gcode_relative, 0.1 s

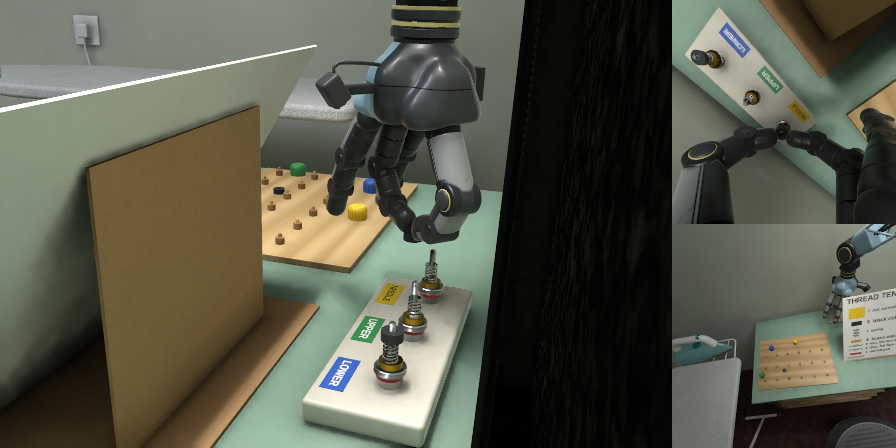R 783 22 863, 0 0 -100, -63 77 -1, 10, tips 0 -21 158, 30 105 171, 0 13 160, -30 105 171. Camera 843 -566 1077, -21 92 -34, 97 23 2

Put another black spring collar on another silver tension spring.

G91 G1 X2.8 Y-14.3 Z-1.6 A-0.1 B-0.2 C-1.1 S0.0
